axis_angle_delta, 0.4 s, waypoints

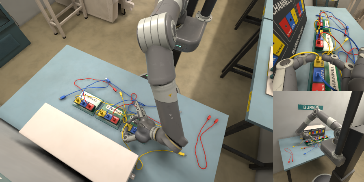R 599 4 80, -3 -81 -58, -100 4 0, 17, tips 0 -21 158, 30 125 157, 0 20 160, -30 125 157. Base. Camera 778 136 839, -44 -20 -87, -43 90 1

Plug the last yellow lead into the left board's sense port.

position: -0.1 -0.1 0.2; rotation: 1.00 -0.09 0.01 2.2; gripper: 0.4; thumb: 0.0 0.5 0.0; index: 0.0 0.0 0.0; middle: 0.0 -0.8 0.0; ring: 0.0 0.0 0.0
base: 0.0 0.0 0.0
